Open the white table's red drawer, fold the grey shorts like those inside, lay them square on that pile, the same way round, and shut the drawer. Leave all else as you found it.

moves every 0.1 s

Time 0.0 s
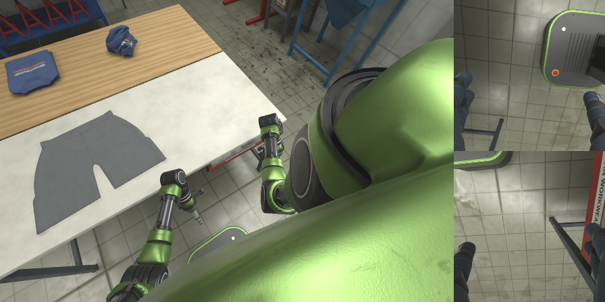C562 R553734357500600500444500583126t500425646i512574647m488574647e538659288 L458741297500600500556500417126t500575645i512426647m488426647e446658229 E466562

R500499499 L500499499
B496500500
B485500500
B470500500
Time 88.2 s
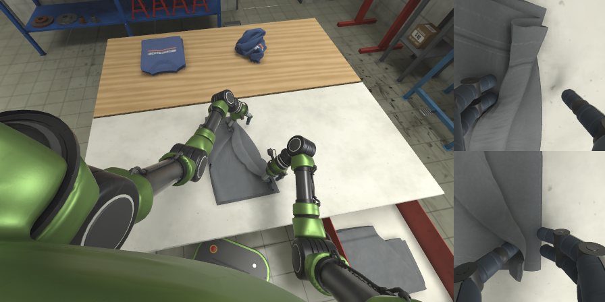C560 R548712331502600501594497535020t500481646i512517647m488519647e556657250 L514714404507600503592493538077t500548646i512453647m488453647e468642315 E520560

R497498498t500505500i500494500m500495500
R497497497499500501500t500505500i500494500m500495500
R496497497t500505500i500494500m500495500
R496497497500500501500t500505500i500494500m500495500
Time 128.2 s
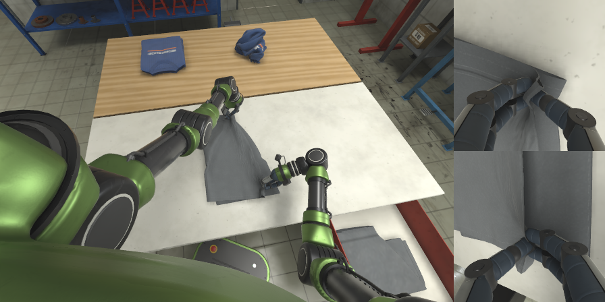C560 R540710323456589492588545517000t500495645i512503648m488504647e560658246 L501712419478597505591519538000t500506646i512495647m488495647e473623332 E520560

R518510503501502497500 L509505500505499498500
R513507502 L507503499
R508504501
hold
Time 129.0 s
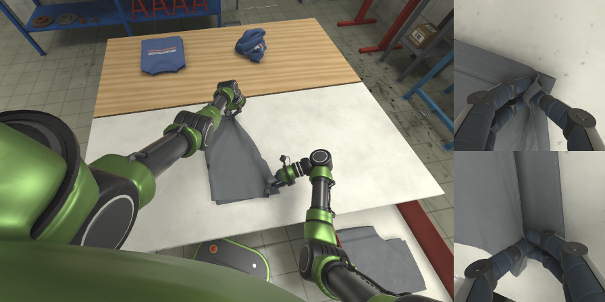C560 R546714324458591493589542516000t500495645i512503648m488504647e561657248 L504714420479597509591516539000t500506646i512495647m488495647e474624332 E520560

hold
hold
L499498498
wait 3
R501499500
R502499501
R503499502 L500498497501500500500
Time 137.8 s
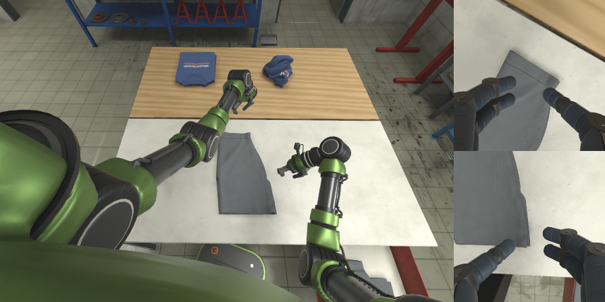C560 R562698330493599509599506508033t500474645i512524646m488524646e560658245 L515697418479597510591515540032t500525646i512476647m488476647e477629326 E520560

B523469575
B522469573
B521471567
B518475559
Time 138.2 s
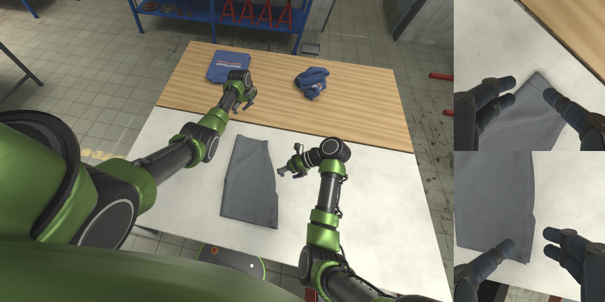C560 R562698330493599509599506508033t500474645i512524646m488524646e560658244 L515697418479597510591515540032t500525646i512476647m488476647e477630325 E520560

B515480548
B511485535
B507490521
hold
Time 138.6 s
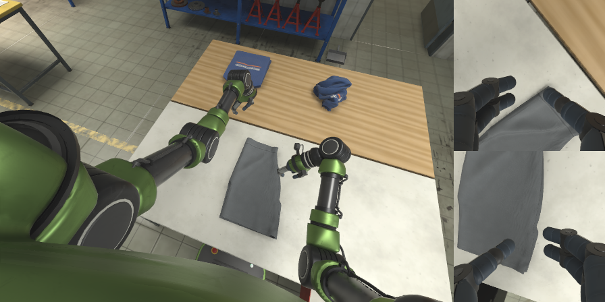C560 R562698330493599508599506508033t500474645i512524646m488524646e559658244 L514697417479597510590515540032t500525646i512476647m488476647e476630325 E520560

hold
hold
hold
hold
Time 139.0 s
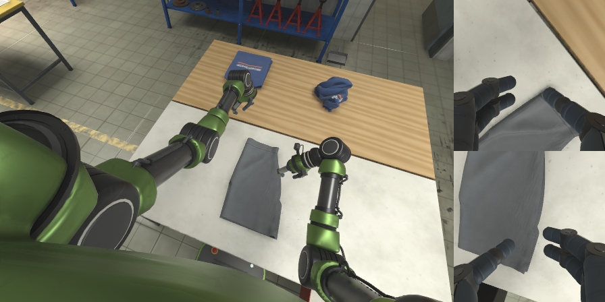C560 R563698330493599509599506508033t500474645i512524646m488524646e560658245 L515697418479597510591515540032t500525646i512476647m488476647e478630326 E520560

hold
hold
hold
hold
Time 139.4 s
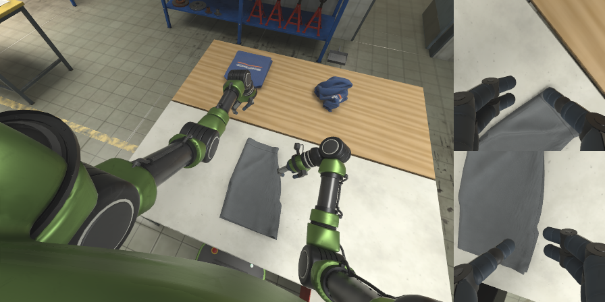C560 R562698330493599509599506508033t500474645i512524646m488524646e560658244 L515697418479597510590515540032t500525646i512476647m488476647e477630325 E520560

hold
E488504
E463511
E436518
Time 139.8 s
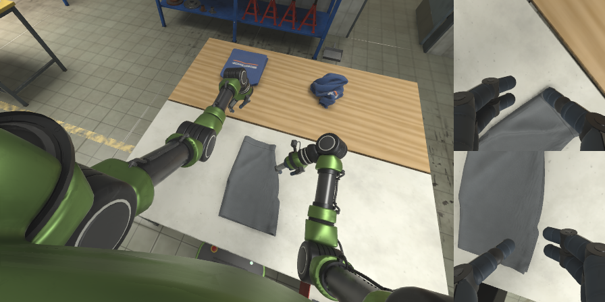C561 R560698331493599508599506510033t500474645i512524646m488524646e560658246 L510697418479597510590515542032t500525646i512476647m488476647e475630325 E519561

E423522
E434519
hold
hold
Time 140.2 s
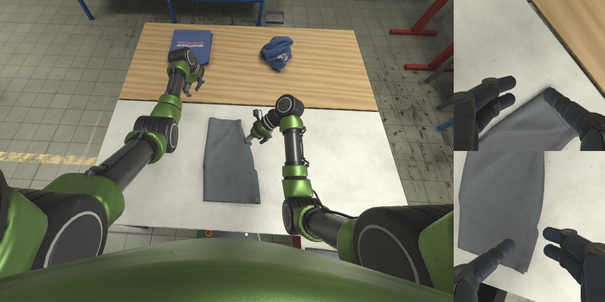C566 R527696347491599506592506540033t500474645i512524646m488524646e552656265 L453696414477597503573515567032t500525646i512476647m488476647e448628315 E501566

hold
hold
hold
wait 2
R499500500501499499500t500492500i500508500m500508500 L499499496500502501500t500507500i500493500m500493500
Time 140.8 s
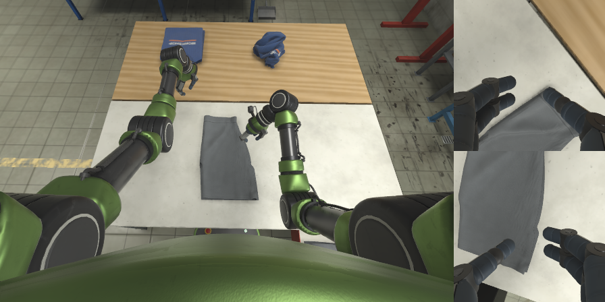C566 R525696347491599506591506542033t500474645i512524646m488524646e552656266 L450696413477597502571515568032t500525646i512476647m488476647e446628314 E500566

R499501500502498499500t500488500i500512500m500512500 L499500494500505502500t500512500i500488500m500488500
R499505501502496498500t500490500 L499504490499509504500
R499509502502494498500i500506500 L499509486497513506500
R500513502502492497500 L500513483497516508500
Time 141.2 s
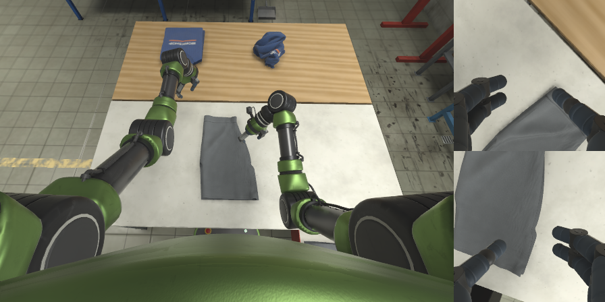C566 R524698348492599507589503546055t500464645i512535646m488535646e551656266 L449697411473596503577520560055t500536646i512465647m488465647e446630312 E500566

R500515503503491497500 L500514482496519509500
R500516502503490496500 L501515481496520509500
R499516502503490496500 L501516480495521508500
R499516501503489496500 L502516480495522508500
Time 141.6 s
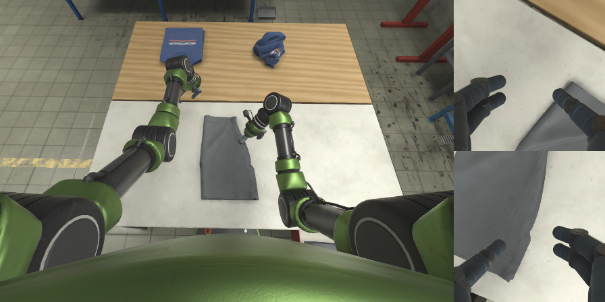C566 R524703349496599510583498555055t500463645i512536646m488536646e551656267 L449702405464593506586530541055t500537646i512464647m488464647e447633309 E500566

R499516501503489496500 L502516480495522508500
R499516501502489497500 L502515480496522507500
R500516501502490497500 L503515480496522507500
R500515500502490497500 L504515480495522506500
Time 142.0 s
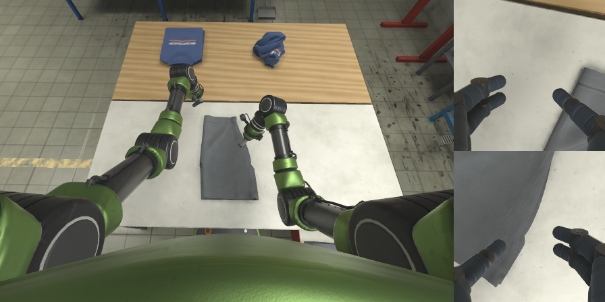C566 R524708350498599511577494564055t500463645i512536646m488536646e550656269 L449707400459591510590538520055t500537646i512464647m488464647e448636305 E500566

R499515500502490497500 L505514480495522506500
R499514499502489497500 L505515480495522505500
R499514499501489497500 L505514480495523504500
R499514498501489497500 L505514480495523504500
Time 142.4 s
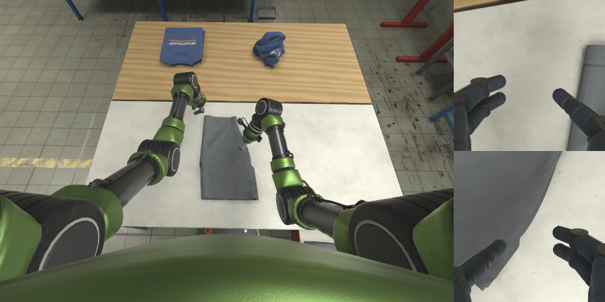C566 R524713350500599513567490573055t500463645i512536646m488536646e549655270 L451713393457589517589544492055t500537646i512464647m488464647e449640301 E500566

R499514498501489497500 L506514480495523503500
R499514498501489498500 L507515479494523503500
R499514497501489498500 L508514478494523503500
R499513497500489498500 L508514478494522502500
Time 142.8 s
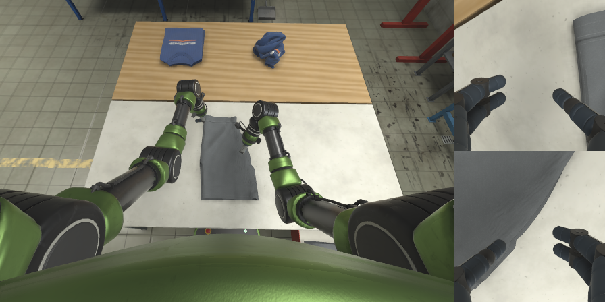C566 R524718350501599514558488581055t500463645i512536646m488536646e549655271 L454717387459589522582546467055t500537646i512464647m488464647e450643297 E500566

R499513497500489498500 L509514477494522501500
R499512497500489498500 L509514477494522501500
R498512496500489498500 L509514476494523500500
R498512496500489498500 L510513476494523500500
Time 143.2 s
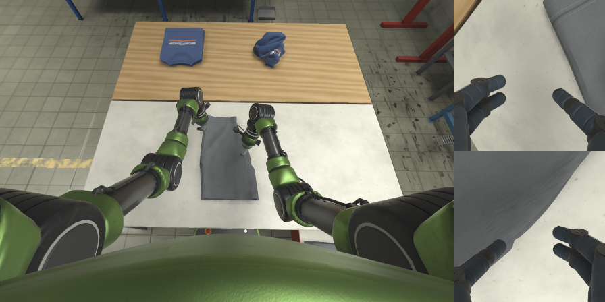C566 R523723349501599514547487587055t500463645i512536646m488536646e548655272 L456722380465590526571544444055t500537646i512464647m488464647e450645292 E500566

R499512495500489498500 L510513475493523499500
R499512495500489498500 L510513474493522499500
R499512494499489499500 L510513473493522499500
R499511494499489499500 L511513471493522498500
